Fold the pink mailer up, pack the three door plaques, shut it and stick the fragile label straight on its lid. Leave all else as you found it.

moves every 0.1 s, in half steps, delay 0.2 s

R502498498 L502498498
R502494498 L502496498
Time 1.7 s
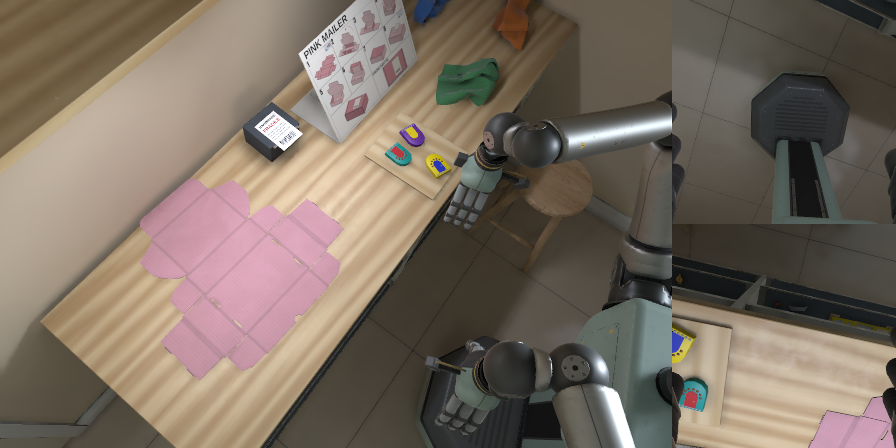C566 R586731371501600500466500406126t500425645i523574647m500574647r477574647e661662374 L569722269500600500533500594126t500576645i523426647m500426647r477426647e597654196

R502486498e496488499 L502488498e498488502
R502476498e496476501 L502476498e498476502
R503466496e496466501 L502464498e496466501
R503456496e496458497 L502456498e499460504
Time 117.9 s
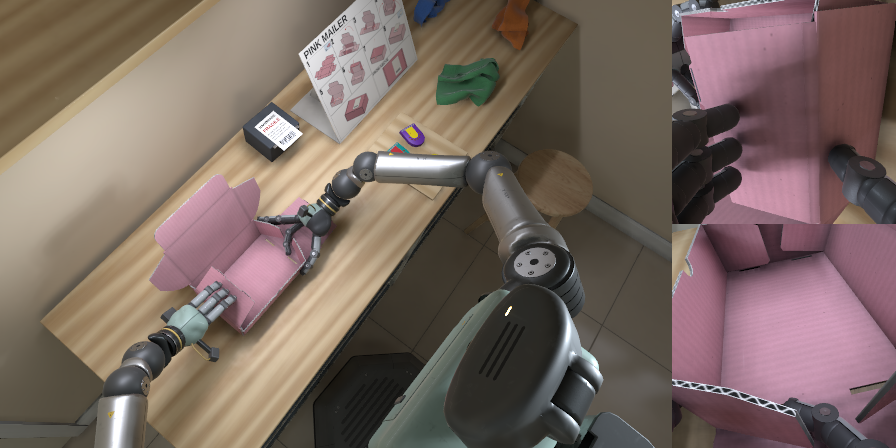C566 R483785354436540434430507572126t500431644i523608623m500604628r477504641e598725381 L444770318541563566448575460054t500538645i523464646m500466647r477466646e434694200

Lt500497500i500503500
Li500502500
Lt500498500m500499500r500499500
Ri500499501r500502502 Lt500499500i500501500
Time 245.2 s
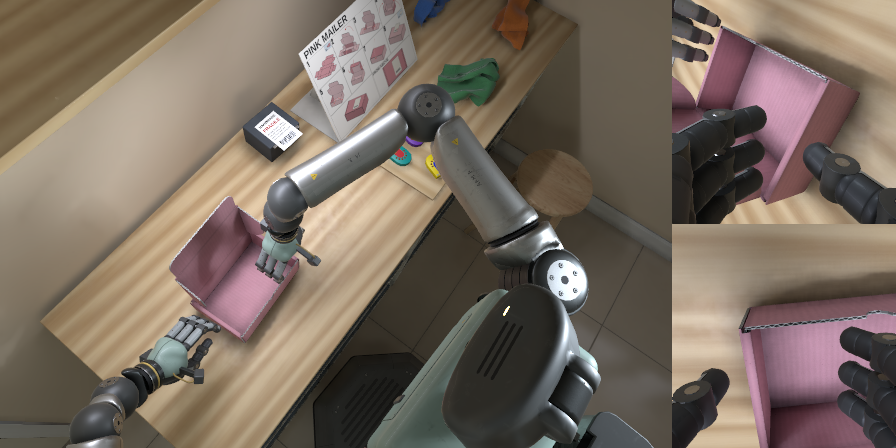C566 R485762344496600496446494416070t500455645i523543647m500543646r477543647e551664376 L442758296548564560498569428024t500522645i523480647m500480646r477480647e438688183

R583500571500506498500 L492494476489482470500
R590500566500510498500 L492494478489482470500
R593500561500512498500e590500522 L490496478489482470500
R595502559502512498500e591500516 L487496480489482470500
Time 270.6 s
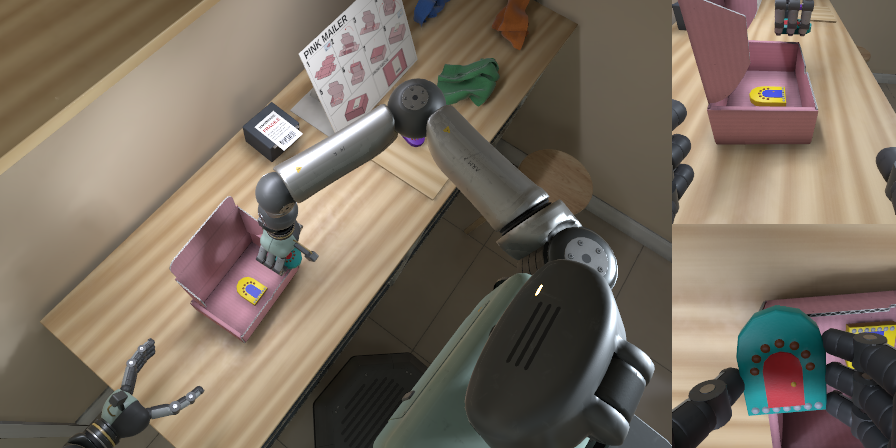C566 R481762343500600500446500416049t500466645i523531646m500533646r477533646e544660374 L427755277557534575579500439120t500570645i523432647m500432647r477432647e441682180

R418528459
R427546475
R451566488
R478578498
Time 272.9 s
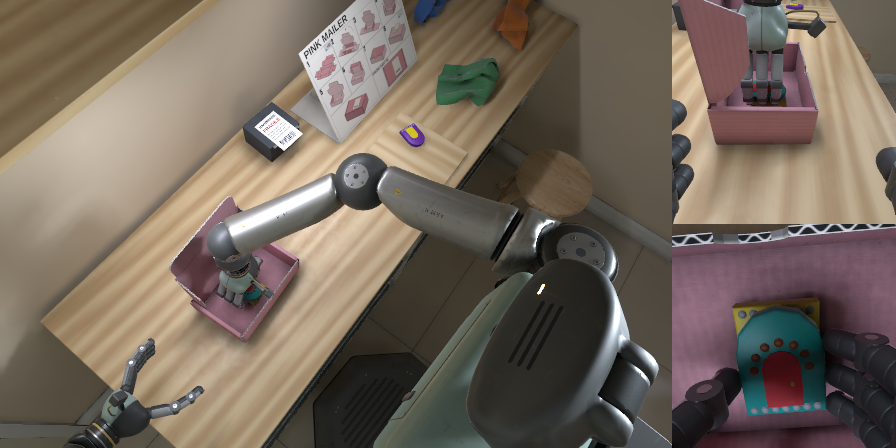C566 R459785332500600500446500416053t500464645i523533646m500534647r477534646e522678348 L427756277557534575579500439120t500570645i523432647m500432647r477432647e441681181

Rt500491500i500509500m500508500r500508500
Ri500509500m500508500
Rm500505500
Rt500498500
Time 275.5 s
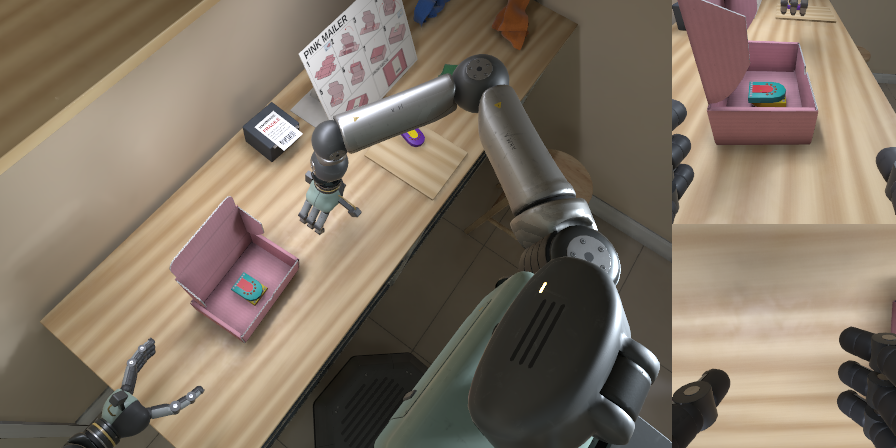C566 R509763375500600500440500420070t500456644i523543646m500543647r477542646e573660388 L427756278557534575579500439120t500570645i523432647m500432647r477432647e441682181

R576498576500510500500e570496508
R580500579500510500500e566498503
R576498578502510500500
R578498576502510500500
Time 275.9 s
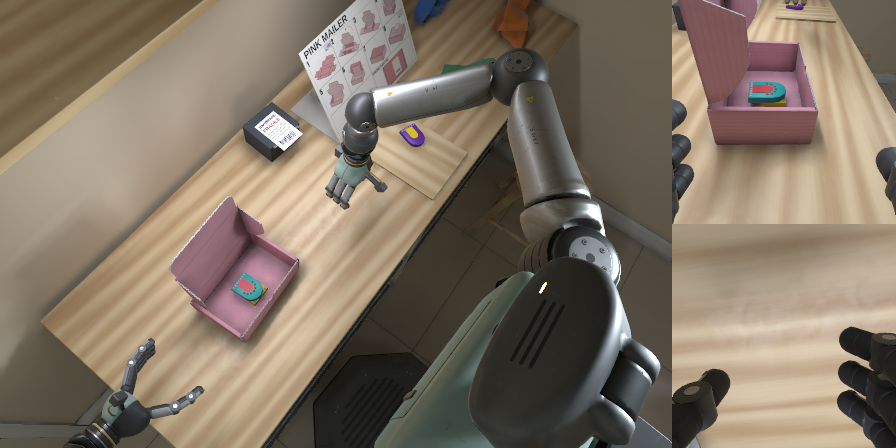C566 R526763392500600499434500425070t500456644i523543646m500543647r477542646e590659391 L427756277557534575579500439120t500570645i523432647m500432647r477432647e441682181

R576498576500510500500
R577500574500510498500
R576498576500510498500e537498496
R576498576500510500500e533496496
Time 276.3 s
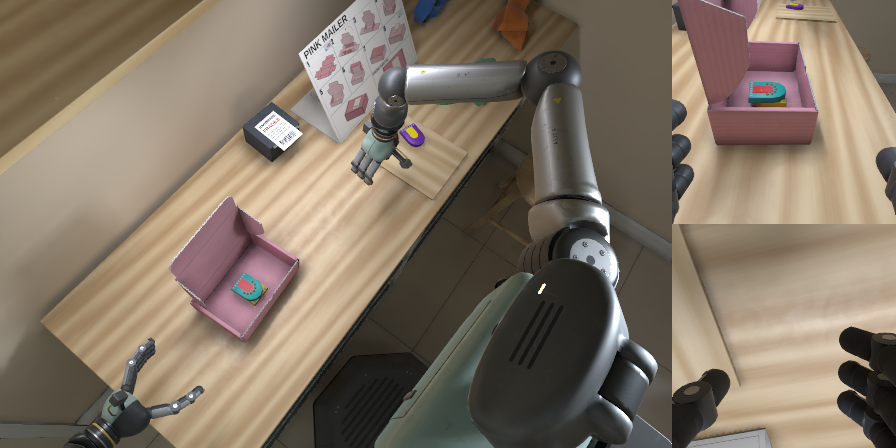C566 R542763409500600500429499430070t500456644i523543646m500543647r477542646e605659391 L427756278557534575579500439120t500570645i523432647m500432647r477432647e441682180

R576500576502510500500
R577500574502510498500
R578498576500510500500
R578498576500510500500
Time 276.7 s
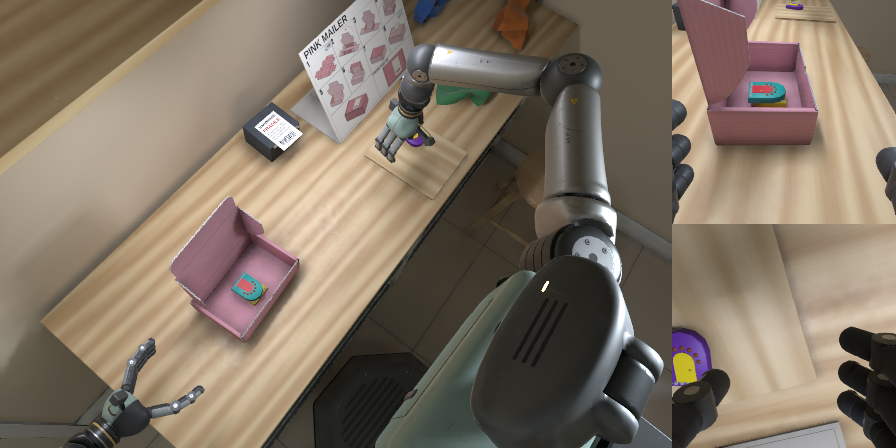C566 R558763426500600500424500435070t500456644i523543646m500543647r477542646e614659390 L427756278557534575579500439120t500570645i523432647m500432647r477432647e441681181

R576498576502510500500
R557498557502508498500
R527498523
hold
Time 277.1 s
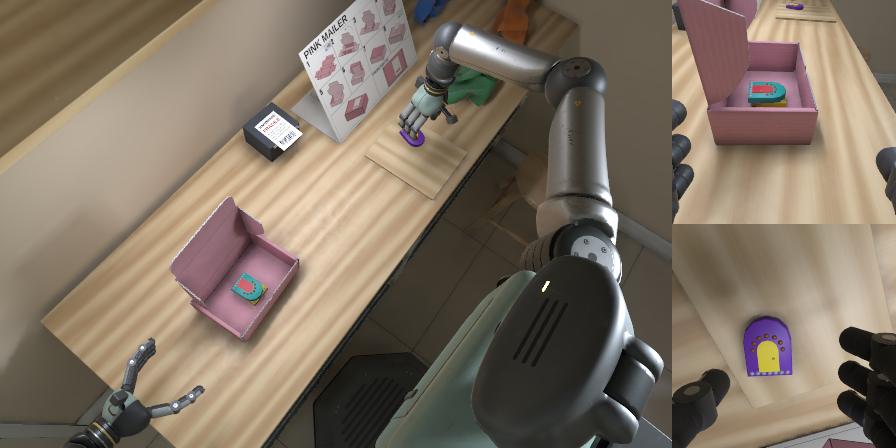C566 R574763443499600500419499441070t500456644i523543646m500543647r477542646e616661389 L427756278557534575579500439120t500570645i523432647m500432647r477432647e441681181

hold
hold
hold
R500498498
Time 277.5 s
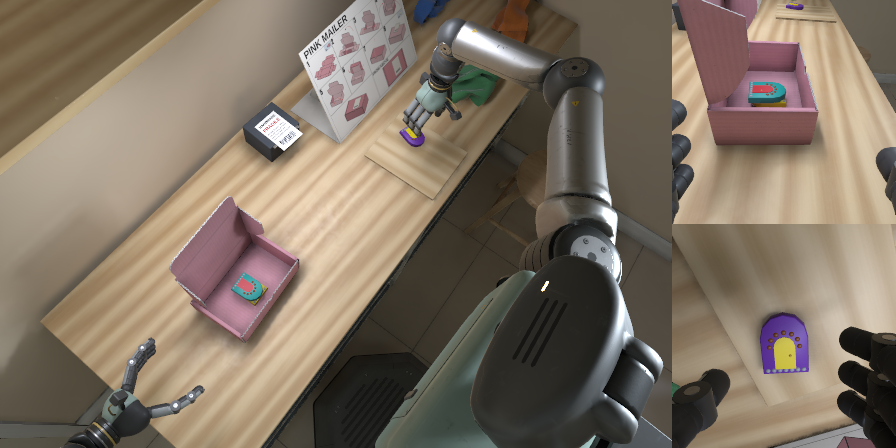C566 R576763444500600500419500442070t500456644i523543646m500543647r477542646e616661389 L427756278557534575579500439120t500570645i523432647m500432647r477432647e441681181

R499498496
hold
hold
R500498498
hold
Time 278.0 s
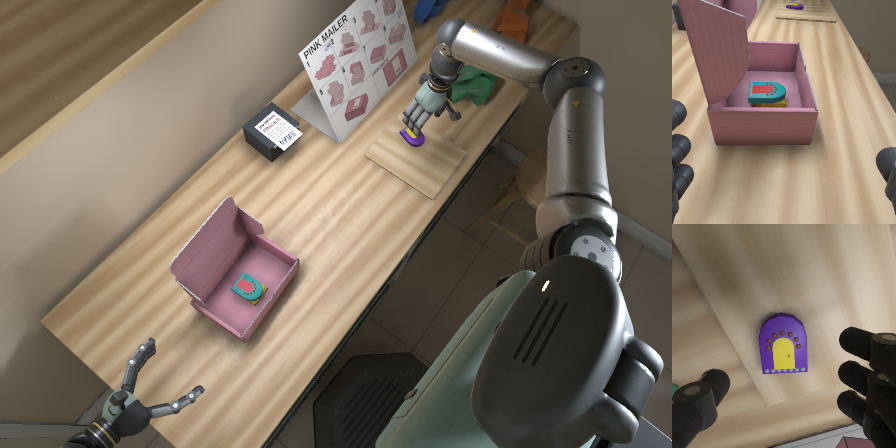C566 R575763444500600500419500442070t500456644i523543646m500543647r477542646e616661389 L427756278557534575579500439120t500570645i523432647m500432647r477432647e441681181

R495516505
R486554522500502502500
R480582531500504502500
R483590528e420552506
R489580516
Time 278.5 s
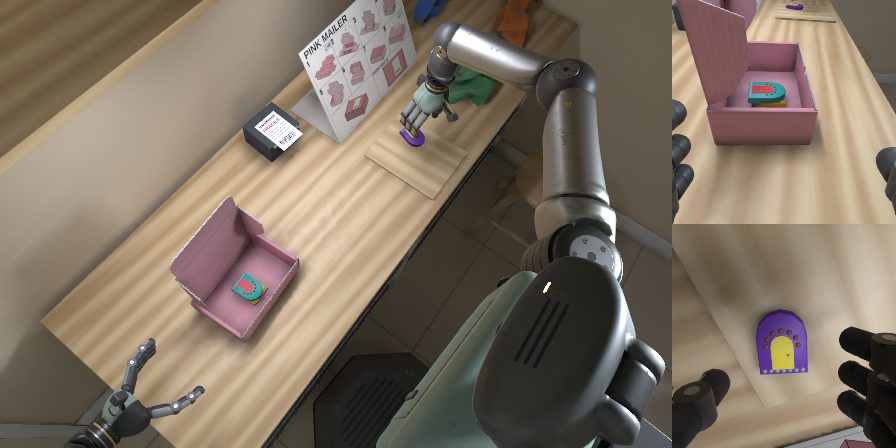C566 R574768446500600500418500442070t500456644i523543646m500543647r477542646e611664390 L428755277557534575579500439120t500570645i523432647m500432647r477432647e441681181

R497560506
R503542496
R503518496
hold
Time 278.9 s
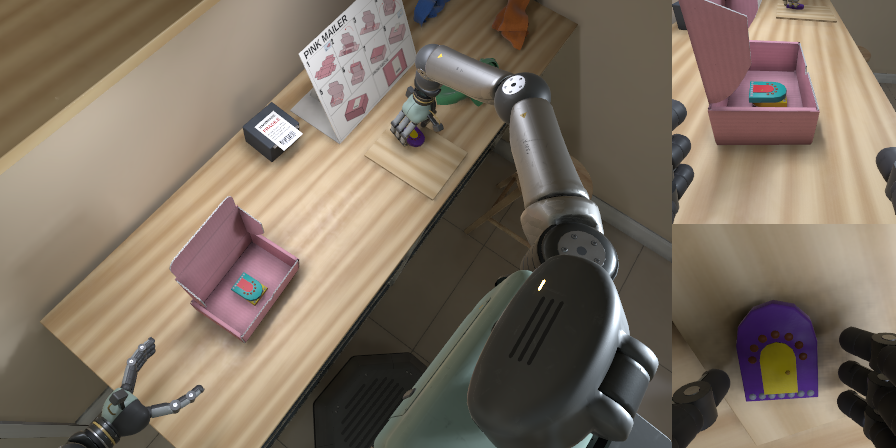C566 R571786451500600499418500443070t500456644i523543646m500543647r477542646e598674391 L427756278557534575579500439120t500570645i523432647m500432647r477432647e441682181

hold
hold
Rt500504500i500497500m500497500r500497500
Rt500506500i500495500m500495500r500495500
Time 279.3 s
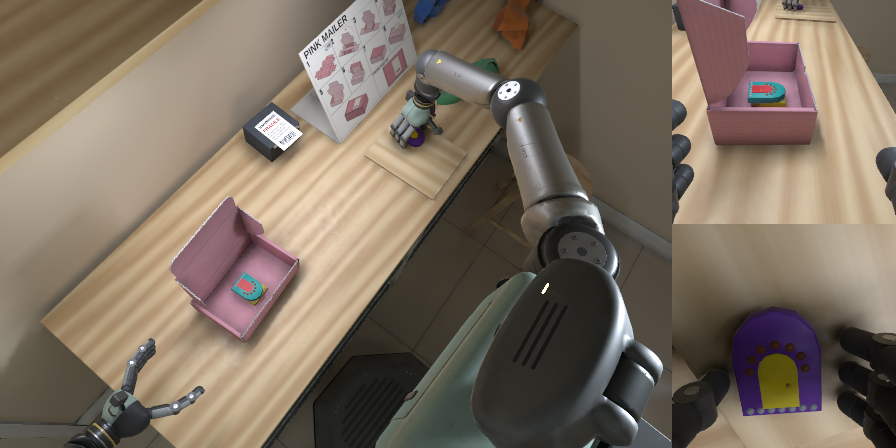C566 R571788450499600500418499443070t500456644i523543646m500543646r477542646e597676390 L427756277557534575579500439120t500570645i523432647m500432647r477432647e441682181

Rm500495500
Rt500505500i500495500m500495500r500495500
Rt500505500i500495500m500495500r500495500
Rt500505500m500495500r500495500
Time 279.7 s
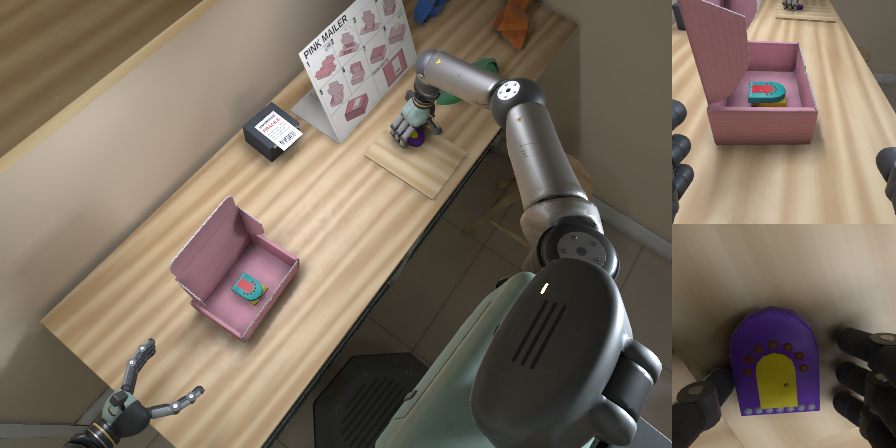C566 R571788450499600500418499443064t500459644i523541646m500540646r477539646e597676390 L427756277557534575579500439120t500570645i523432647m500432647r477432647e441682181

Rt500505500i500495500m500495500r500495500
Rt500505500m500495500r500495500
Rt500500501i500495500m500495500r500499500
Rt500499500m500495500r500501500
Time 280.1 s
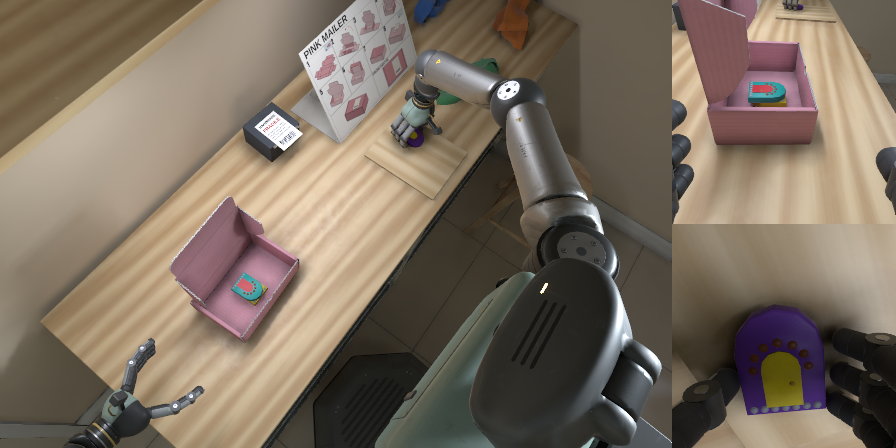C566 R571788450499600500418499443056t500463645i523538646m500537646r477534646e597676390 L427756277557534575579500439120t500570645i523432647m500432647r477432647e441682181

Ri500495500m500495500
hold
Ri500496500m500501500
Ri500496500
hold
Ri500496500
hold
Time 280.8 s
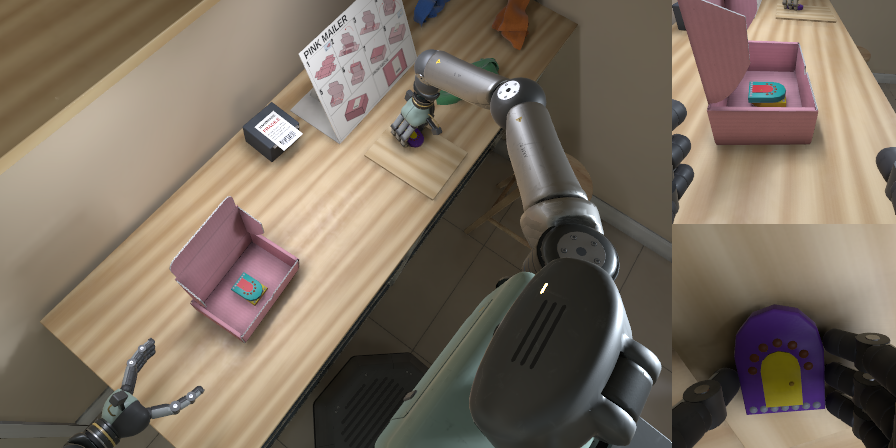C566 R571788450499600500418499443053t500463645i523532646m500533646r477534646e597676390 L427756278557534575579500439120t500570645i523432647m500432647r477432647e441682181

hold
Ri500500501
Rt500507499i500497500m500497500r500496500
Rt500515497i500493499m500493499r500492499
Rt500520495i500490498m500490498r500490498
R504498499t500518496i500489498m500490498
R504490499t500519496i500488498m500488498r500489498
R504474499
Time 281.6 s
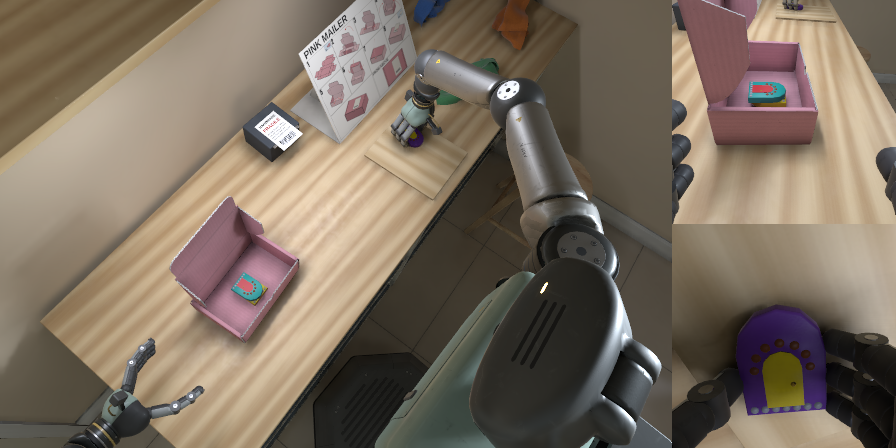C566 R571788450499600500418499443049t500466644i523532646m500533646r477533646e597676390 L427756278557534575579500439120t500570645i523432647m500432647r477432647e441682181

R502454498
R501440496
R501434496
R502448498
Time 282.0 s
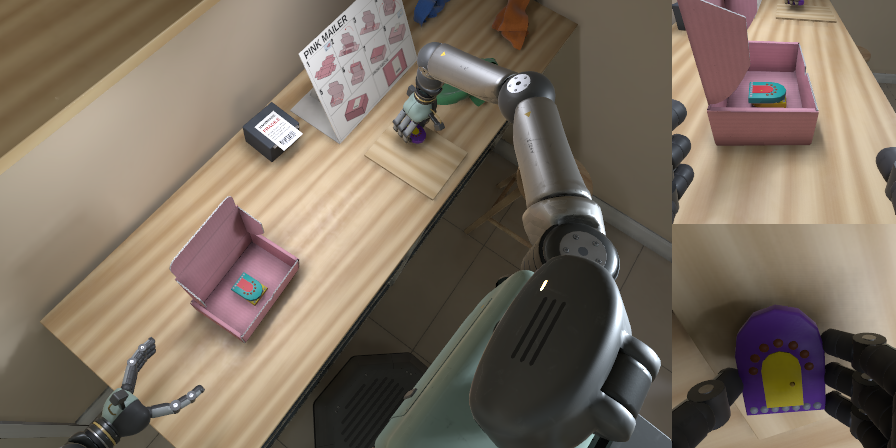C566 R571781451499600500418500443049t500465644i523531646m500532646r477532646e599672391 L427756278557534575579500439120t500570645i523432647m500432647r477432647e441682181

R500472498
hold
hold
hold
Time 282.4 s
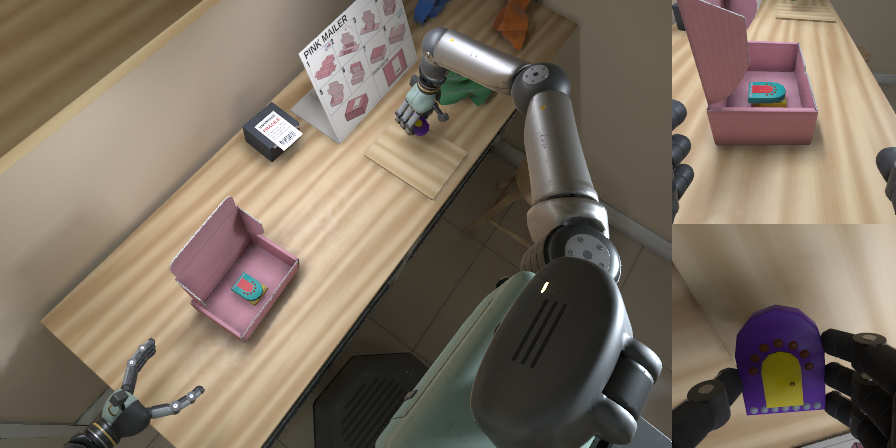C566 R571773450499600500418500443049t500465644i523531646m500532646r477532646e603667391 L427756278557534575579500439120t500570645i523432647m500432647r477432647e441682181

R477472470500496500500
R449450441500492500500
R436452426500490500500e514468498
R431468419498490500500e500476502
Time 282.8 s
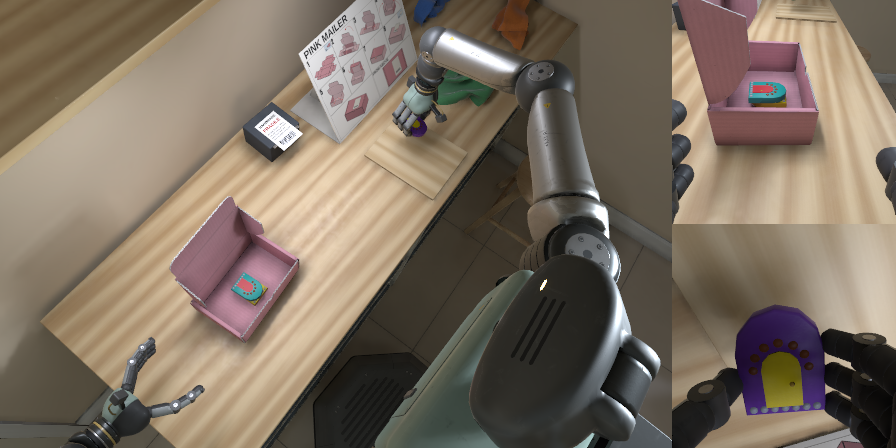C566 R567769447499600500419499442049t500465644i523531646m500532646r477532646e605665391 L427756278557534575579500439120t500570645i523432647m500432647r477432647e441682181

R431484417498490500500e488488500
R429494415500490500500e482492501
R429496415500490500500e479498504
R433496417500490502500e467500500
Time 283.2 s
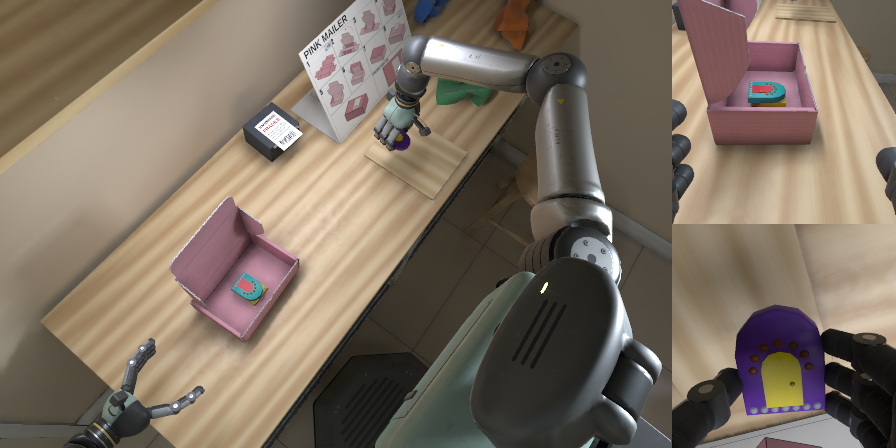C566 R553764429500600500423500436049t500465644i523531646m500532646r477532646e608660391 L427756278557534575579500439120t500570645i523432647m500432647r477432647e441682181

R433498415498490502500
R433496415498490500500
R429496415500488500500
R433498417500490500500
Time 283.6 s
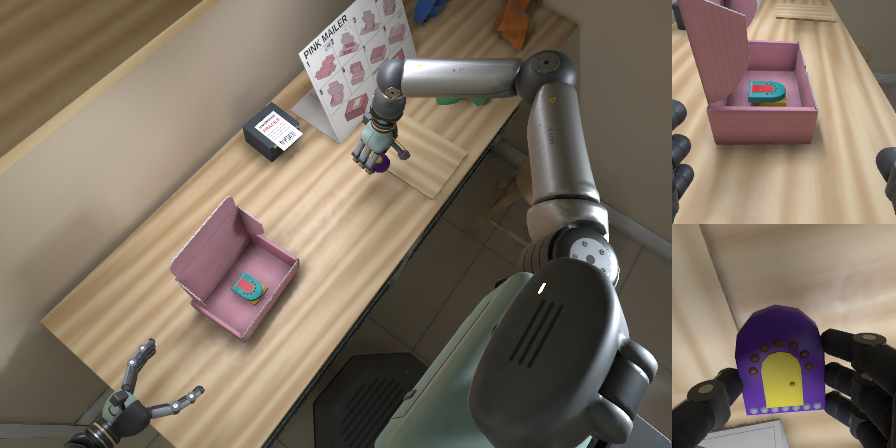C566 R538763411500600500428500430049t500465644i523531646m500532646r477532646e603659391 L427756278557534575579500439120t500570645i523432647m500432647r477432647e441682180

R431498417498490502500
R431498415498490502500e428498494
R433496417500490500500
R431496415500490500500
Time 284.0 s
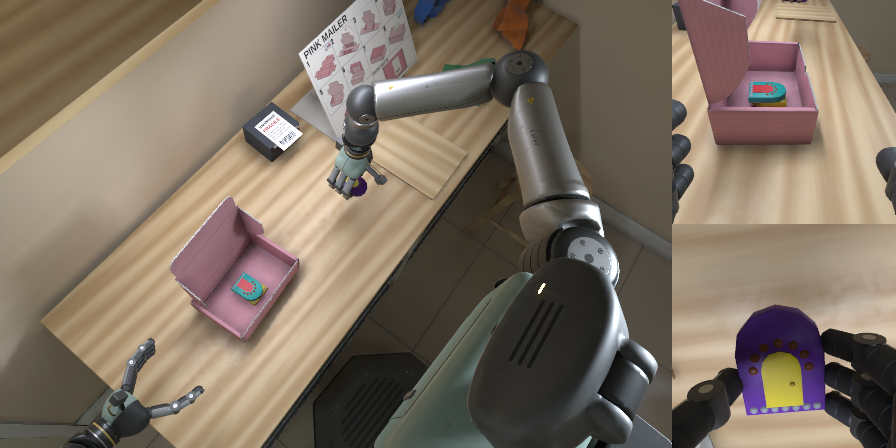C566 R522763393500600500434499425049t500465644i523531646m500532646r477532646e591660391 L427756278557534575579500439120t500570645i523432647m500432647r477432647e441682180

R433498415500490502500
R433496417500490502500
R435496418498490500500e417504474
R435498416498490500500e414500467
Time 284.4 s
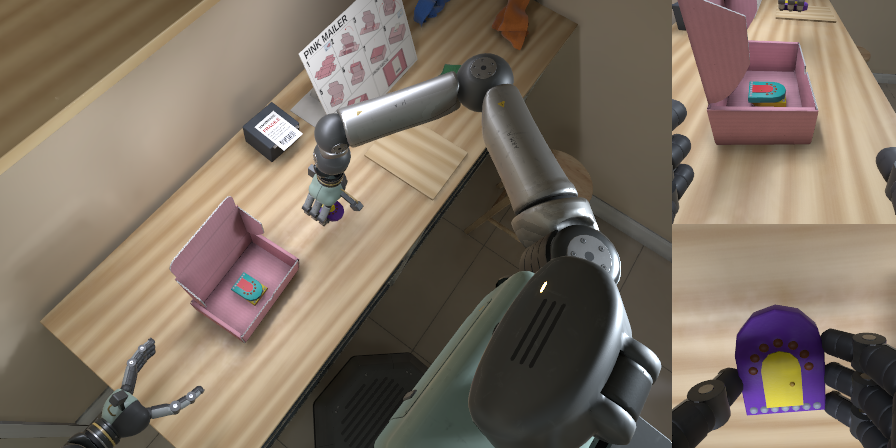C566 R507763375500600500440500420049t500465644i523531646m500532646r477532646e575660389 L427756278557534575579500439120t500570645i523432647m500432647r477432647e441681181

R433498415500492502500
R435498416500494502500
R437498416
R435500416
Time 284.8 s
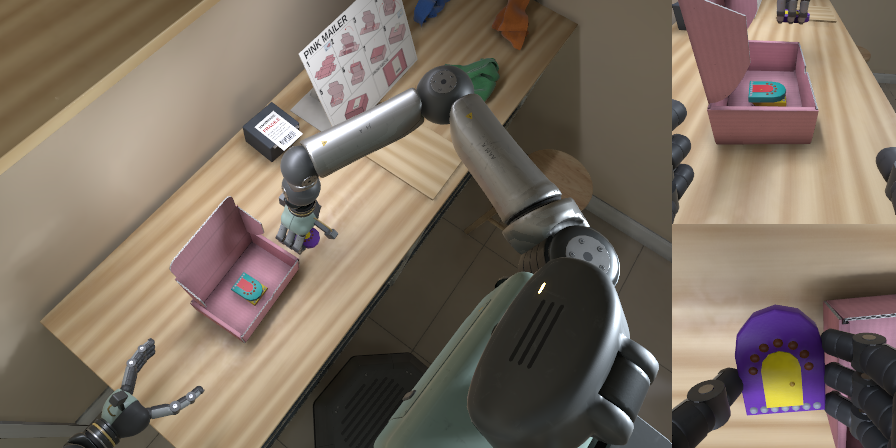C566 R492763356500600499446499416049t500465644i523531646m500532646r477532646e557661382 L427756277557534575579500439120t500570645i523432647m500432647r477432647e441682181

R432502421e419508439
R427506429e419506431
R418516445
R415530463
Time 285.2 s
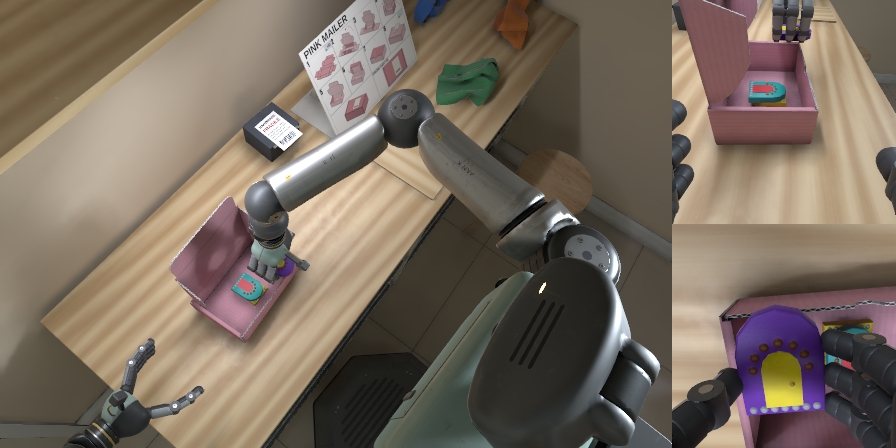C566 R476763339500600499446499416049t500465644i523531646m500532646r477532646e540663371 L427756277557534575579500439120t500570645i523432647m500432647r477432647e441681181

R434552481
R463572492
R486568502
R497550504
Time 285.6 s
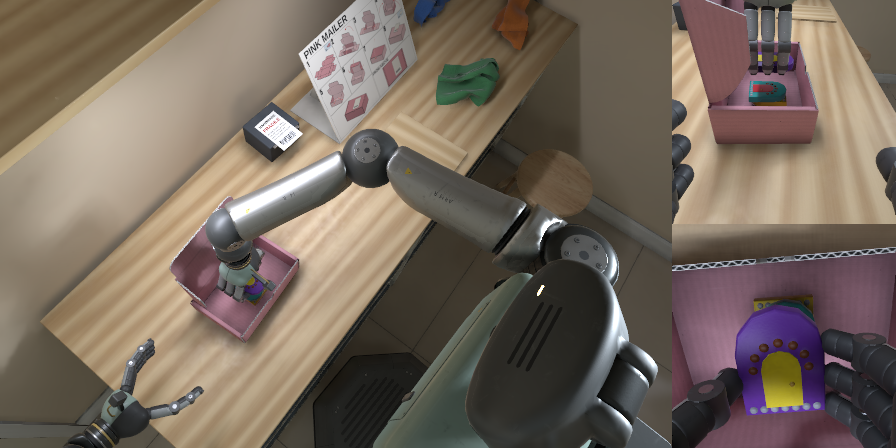C566 R460773331500600499446499416049t500465644i523531646m500532646r477532646e525669354 L427756277557534575579500439120t500570645i523432647m500432647r477432647e441682180

R504524503
hold
hold
hold
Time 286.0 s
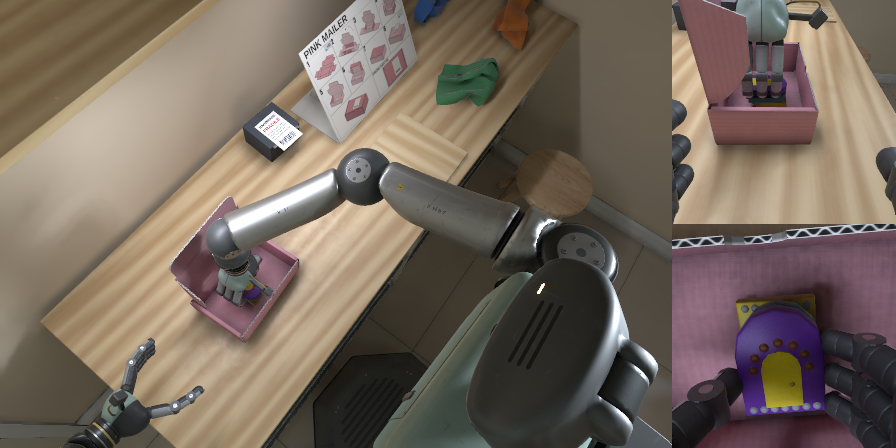C566 R458782332499600499446499416049t500465644i523531646m500532646r477532646e523676349 L427756278557534575579500439120t500570645i523432647m500432647r477432647e441681180

hold
hold
R504498503
R506498503
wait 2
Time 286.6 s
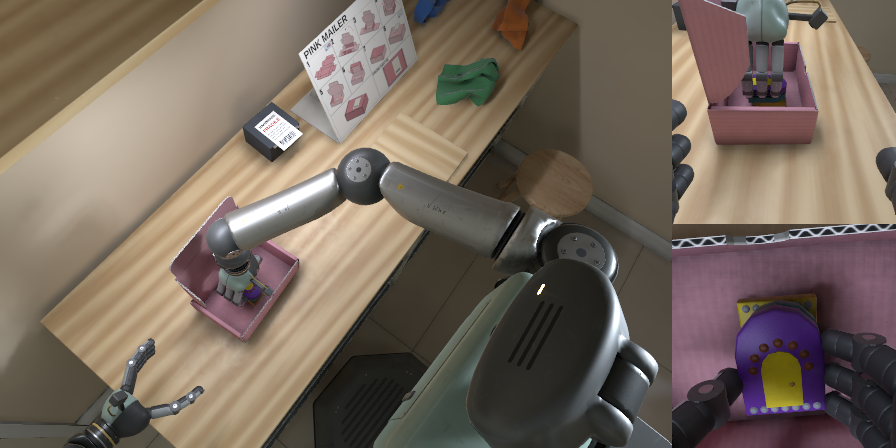C566 R459782332499600499446499416049t500465644i523531646m500532646r477532646e523676349 L427756277557534575579500439120t500570645i523432647m500432647r477432647e441682180

hold
Rt500511498i500494499m500494499r500494499
Rt500501500i500499500m500499500r500499500
Rt500499500i500501500m500501500r500501500
hold
Rt500500499i500501500m500501500r500501500
Ri500501500m500501500r500501500
Rt500496500i500504500m500504500r500505500
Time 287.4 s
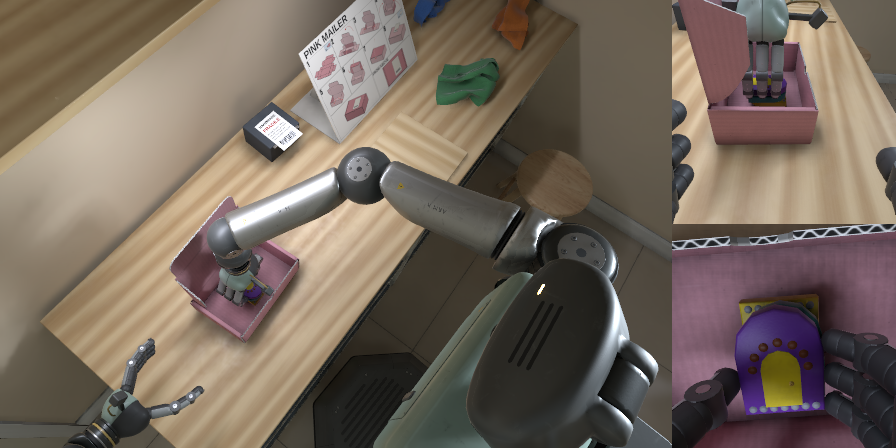C566 R459782332499600499446499416053t500463645i523532646m500533646r477533646e523676350 L427756277557534575579500439120t500570645i523432647m500432647r477432647e441682180

Rt500493500i500508500m500507500r500507500
hold
Rt500497500
hold
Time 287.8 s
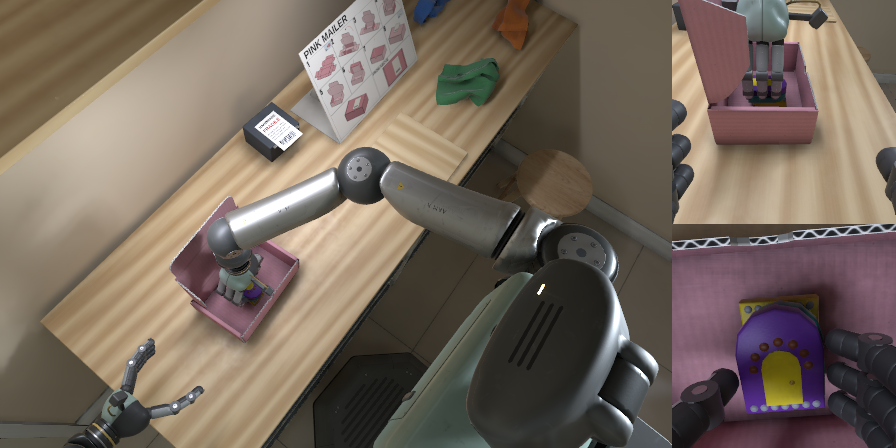C566 R459782332499600499446499416059t500460644i523536646m500537646r477537646e523676350 L427756277557534575579500439120t500570645i523432647m500432647r477432647e441682180

hold
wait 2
R504494501
R504482501
R513460498
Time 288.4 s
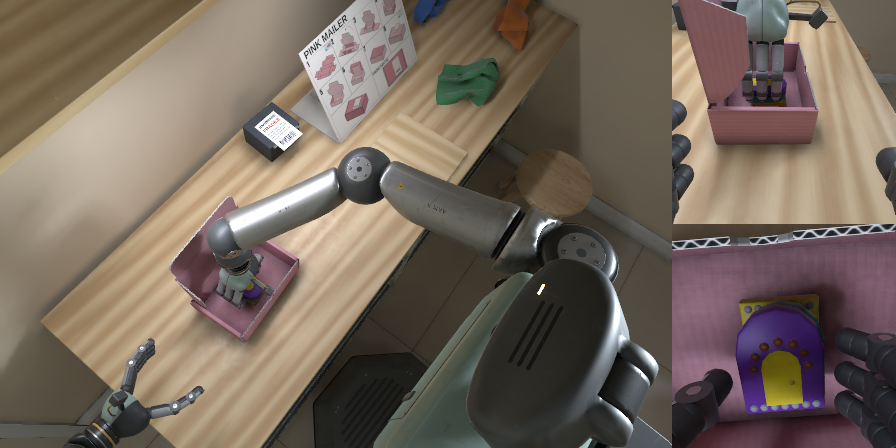C566 R459782332499600499446499416065t500457644i523540646m500540646r477540646e523676350 L427756277557534575579500439120t500570645i523432647m500432647r477432647e441682180

R532430491
R553418497e530446552
R575430515e546446563
R583446537e554446562 Le499502506
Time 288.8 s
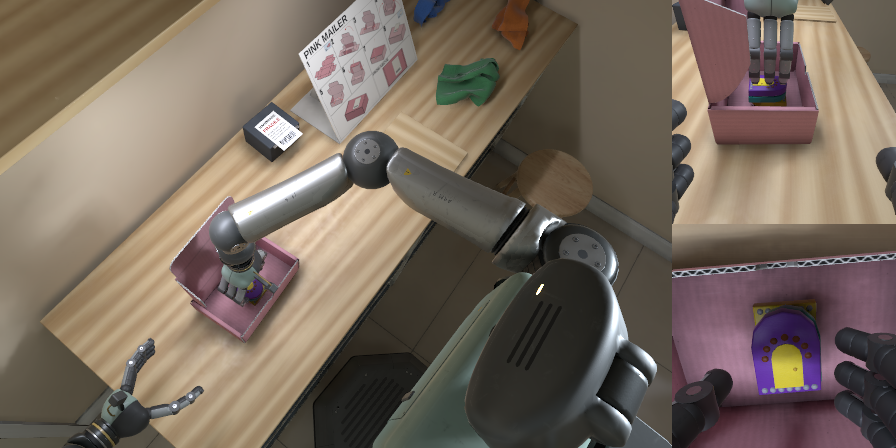C566 R463771331499600499446499416065t500457644i523540646m500540646r477541646e526671355 L427756277557534575579500439120t500570645i523432647m500432647r477432647e441682180

R578452556e562448562
R569454571e562458551
R555452579500500498500
R549452583 L504504511502500498500
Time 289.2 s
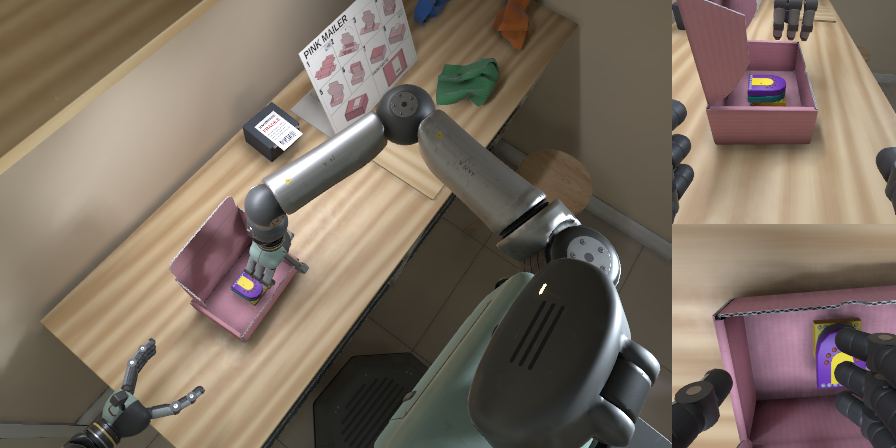C566 R480759340499600500446499416065t500457644i523540646m500540646r477541646e539659369 L427756278557534575579500439120t500570645i523432647m500432647r477432647e441682181

R538450586500498500500 L508516536505500497500
R524454583499492504500 L511528557507500495500
R508462570501480508500 L510530563509500493500
R493468562500470514500 L509532564510500492500
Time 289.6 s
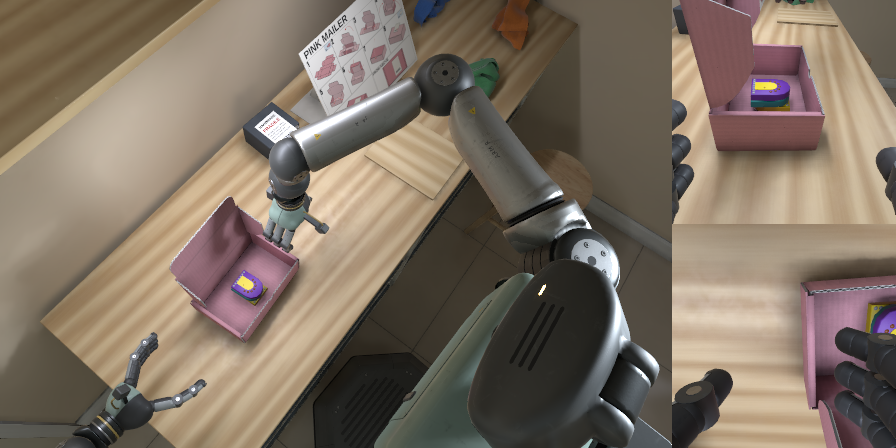C566 R488749358498600500447499415065t500457644i523540646m500540646r477541646e553651379 L428758282558531575579500439120t500570645i523432647m500432647r477432647e441684183

R484468556499466516500 L510530563509500493500
R480468557501466518500 L516526562507500495500
R476468555501466518500 L524520559505498497500
R473468552501466518500 L532514560
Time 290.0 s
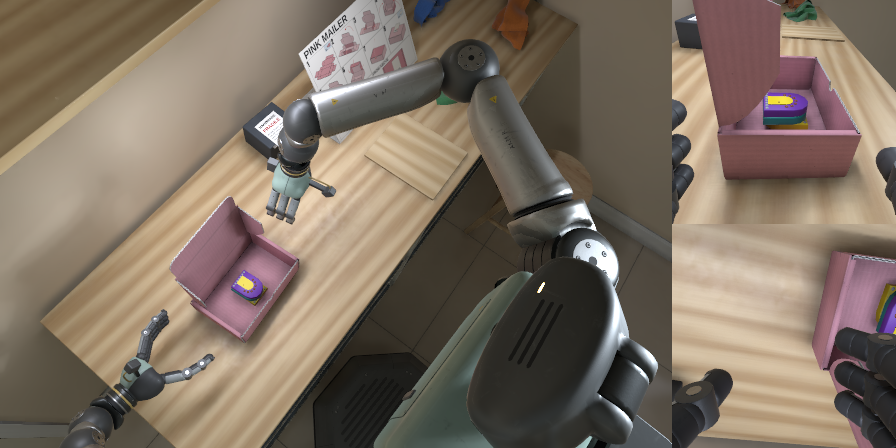C566 R486742372488599497468494405066t500457644i523540646m500540646r477541646e563647383 L430765296560523577579500439120t500570645i523432647m500432647r477432647e440694196

R470468546499468516500 L537512557
R464468543499468516500 L537510555
R455468535501466518500 L534508550
R451470528501466518500 L528508537
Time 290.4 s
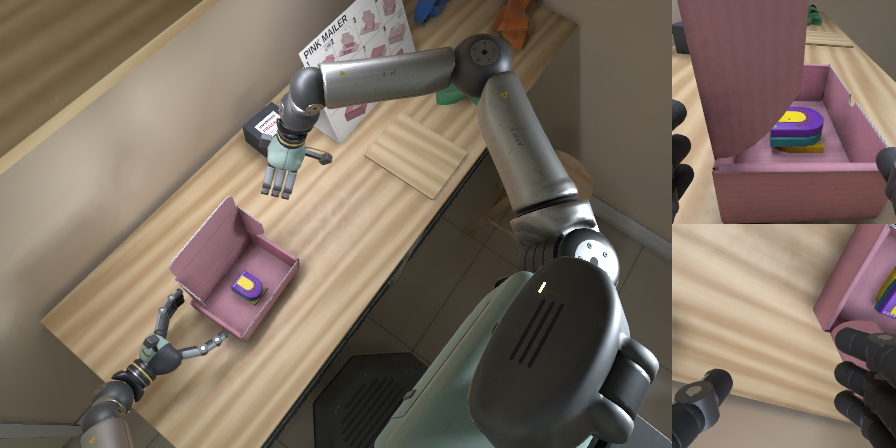C566 R479735383477597492494491401066t500457644i523540646m500540646r477541646e568646385 L436769310560521577579500439120t500570645i523432647m500432647r477432647e441701204

R446470521501466518500 L524510514
R443472512499468518500 L516512499
R438472508499468518500 L509516495
R437474503501466518500 L505518497
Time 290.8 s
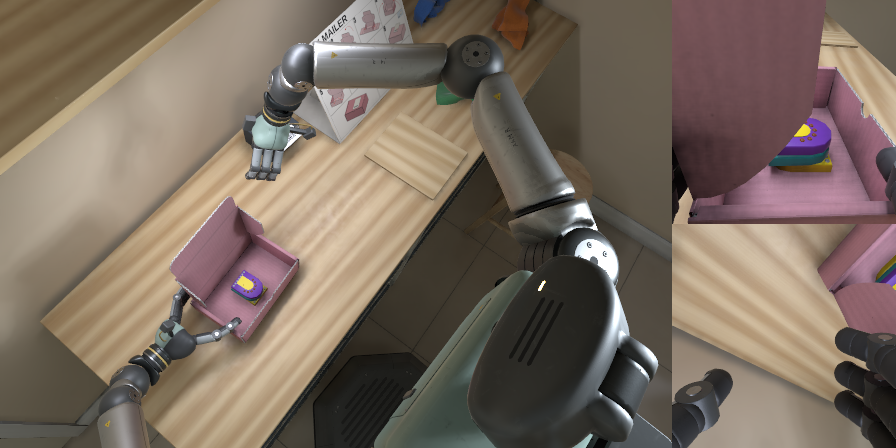C566 R466729389467593485521491403066t500457644i523540646m500540646r477541646e564645383 L442771316559521578579500439120t500570645i523432647m500432647r477432647e442704208

R440478496501466518500 L502520498
R441482488501468518500 L502518498
R445488478501468518500
R449494469499468516500 Lt500499500
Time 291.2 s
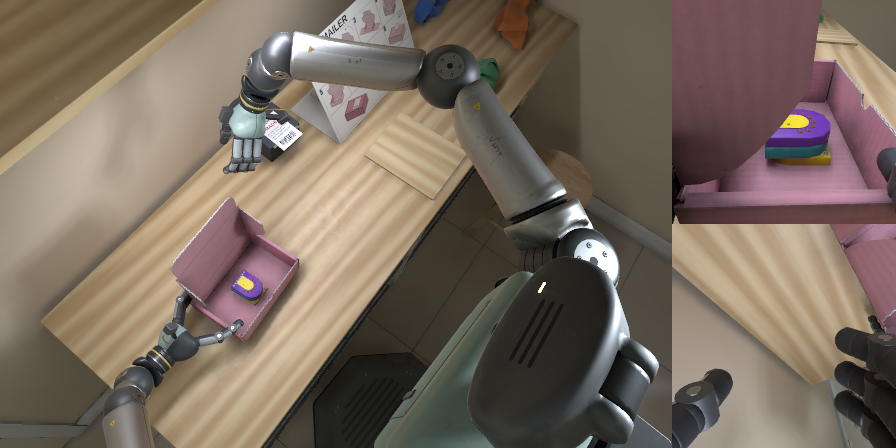C566 R452723389460588475546495411066t500457644i523540646m500540646r477541646e554646378 L442774316560520578579499439121t500571645i523432647m500432647r477432647e443706210

R450498459499466516500 L503514496
R454500451501466518500 Lt500498500
R457502444499466520500
R461504443499468518500
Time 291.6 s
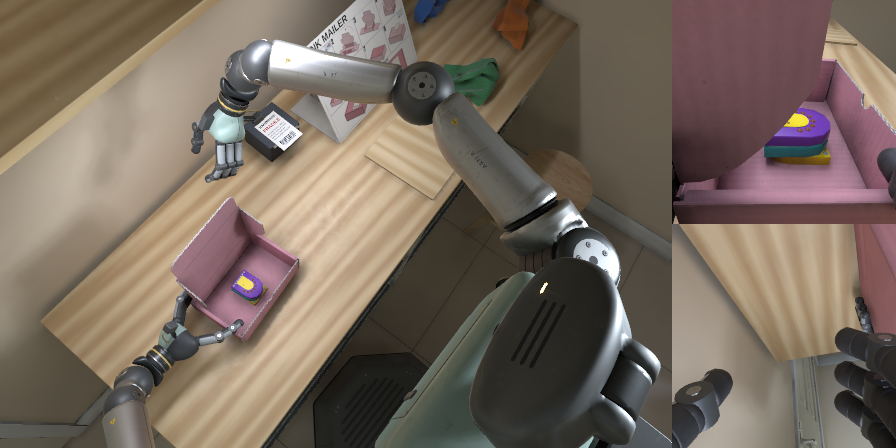C566 R441722381457583464567502426066t500457644i523540646m500540646r477541646e544649372 L442775316560521577579497439121t500571644i523432647m500432647r477432647e443706211

R462508439499468518500 Lt500498501
R470504450500474514500 L503512494
R486504473501486508500
hold
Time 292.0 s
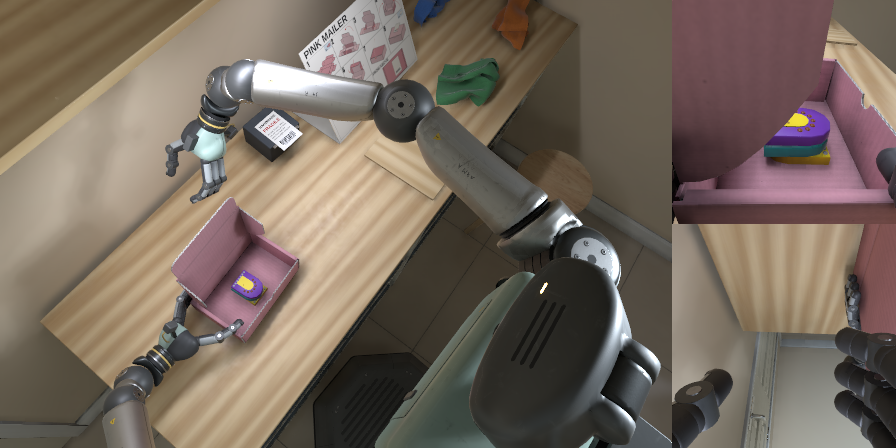C566 R432724368457577452582512444066t500457644i523540646m500540646r477541646e536653367 L442775316560521577579497439120t500570644i523432647m500432647r477432647e443706211

hold
hold
R503498460501500496500t500501500
R500498419503502494500t500505500i500497500m500497500r500497500
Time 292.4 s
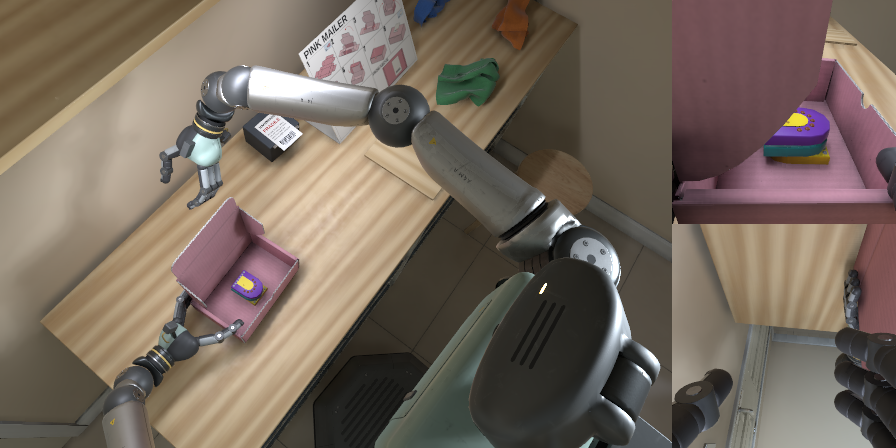C566 R431724367457576451584514447066t500457644i523540646m500540646r477541646e535654365 L442775316560521577579497439120t500570645i523432647m500432647r477432647e443706211

R498496404505502495500t500502500i500498500m500498500r500499500 Lt500498501
R502498407505502493500t500504500i500498500m500498500r500498500
R515498411508502491500t500501500
R532500420510502490500e506470499
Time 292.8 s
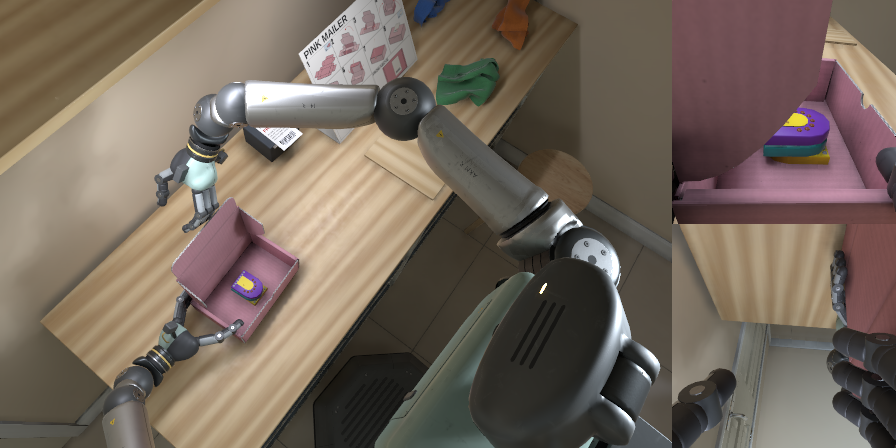C566 R430724350459579454584512447061t500460644i523539646m500539646r477539646e536651366 L442775316560521577579497439120t500570645i523432647m500432647r477432647e443706211

R554502434514502488500e513464504
R571506443518502487500e519464507
R574514448520502487500e514468502
R574524450523502486500
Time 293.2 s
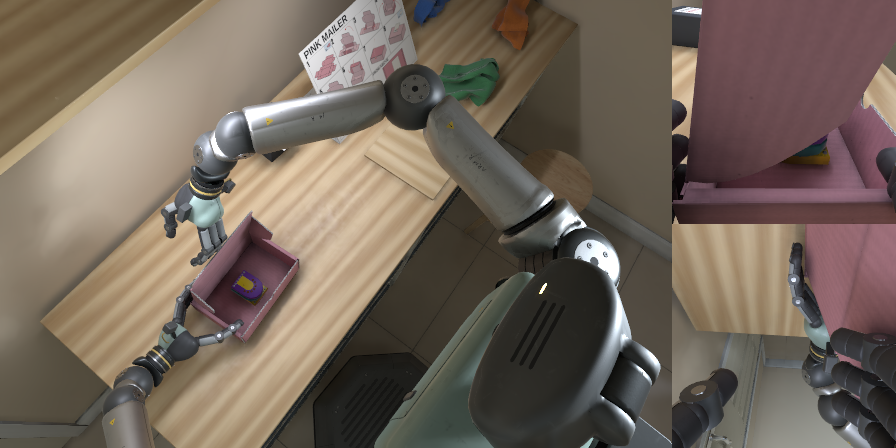C566 R439724334465586462584510446060t500461644i523537646m500538646r477539646e539645367 L442775316560521577579497439120t500570645i523432647m500432647r477432647e443706211

R569532451523502482500
R565538452525502482500i500503500
R543534463518502487500i500503501
R525528470510502492500 Lt500497501
